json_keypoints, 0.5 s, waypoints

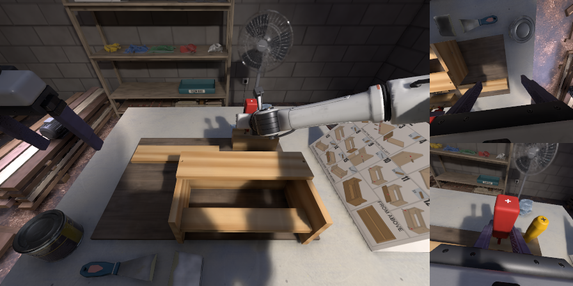R 702 -133 146, 83 1 -56, 0 -100 -1, 42. L 416 322 284, 27 -1 -96, 1 100 0, 112. Base. Head 0 43. Camera 152 0 530, 73 0 -68, 0 -100 0
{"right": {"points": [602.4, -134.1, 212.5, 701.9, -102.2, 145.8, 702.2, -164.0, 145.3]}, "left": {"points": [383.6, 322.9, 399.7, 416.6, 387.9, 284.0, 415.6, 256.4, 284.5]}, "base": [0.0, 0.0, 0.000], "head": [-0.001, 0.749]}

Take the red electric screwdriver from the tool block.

{"right": {"points": [602.9, -134.3, 211.8, 702.4, -108.0, 144.8, 702.5, -160.0, 144.8]}, "left": {"points": [380.4, 325.4, 405.0, 412.1, 391.0, 289.2, 411.2, 259.5, 289.1]}, "base": [0.1, 0.0, 0.000], "head": [0.002, 0.749]}
